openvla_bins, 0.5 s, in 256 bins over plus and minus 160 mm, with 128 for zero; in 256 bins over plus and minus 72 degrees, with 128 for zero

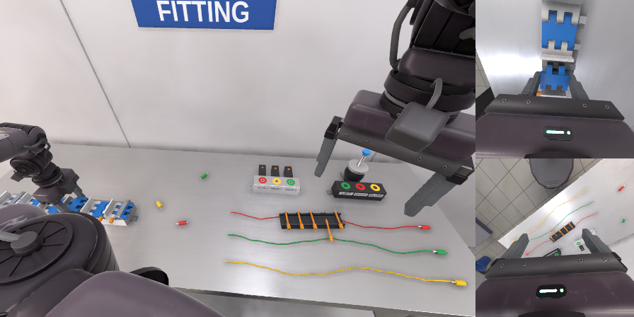R 178 38 290, 0 73 69, -82 -39 41, 110. L -560 155 702, 0 73 69, 9 -68 72, 56. Base. Camera 670, 0 -72 -69

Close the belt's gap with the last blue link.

128 128 128 128 128 128 255 128 130 130 128 128 128 109 128 128 128
